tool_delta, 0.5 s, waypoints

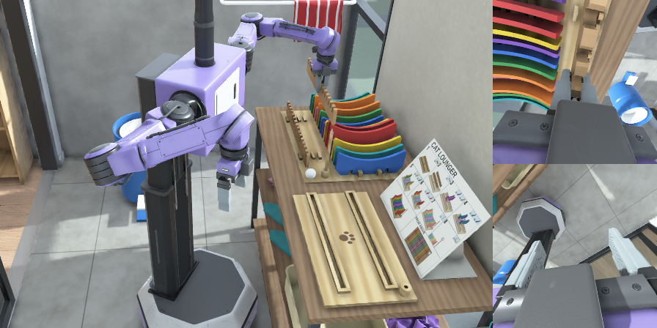R -5 825 1008, 0 100 0, -37 0 -93, 94. L 332 948 1833, 0 100 1, -99 0 -12, 15. Base. Camera 1244, 2 59 81, 100 -4 0

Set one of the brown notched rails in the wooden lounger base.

R500500500 L712509500500501500492
